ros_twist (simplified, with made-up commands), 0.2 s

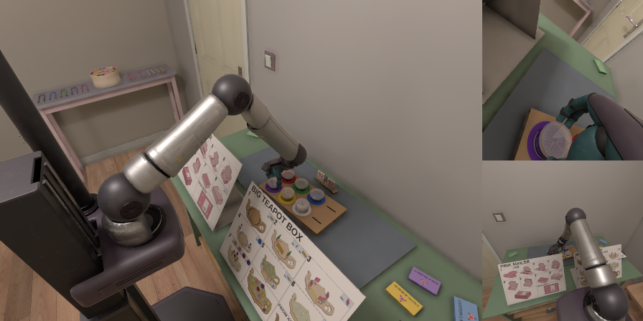R 589 130 68, 0 0 -100, 12 99 0, 48, tips 15 14 124, 24 77 126, 6 77 125, -10 44 56, -22 42 51. Base. Camera 113 -509 816, 36 70 -62, 86 -50 -7

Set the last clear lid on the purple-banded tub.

twist: {linear: {x: 0.000, y: 0.000, z: 0.000}, angular: {x: 0.00, y: 0.00, z: 0.00}}
gripper: {position: 0.050}
thumb: {thumb_x: -0.005, thumb_y: -0.047, thumb_z: 0.005}
index: {index_x: 0.005, index_y: 0.030, index_z: 0.005}
middle: {middle_x: 0.000, middle_y: 0.025, middle_z: 0.005}
ring: {ring_x: 0.000, ring_y: 0.000, ring_z: 0.000}
little: {little_x: 0.000, little_y: 0.000, little_z: 0.000}
cmd_vel: {linear: {x: 0.000, y: 0.000}, angular: {z: 0.00}}
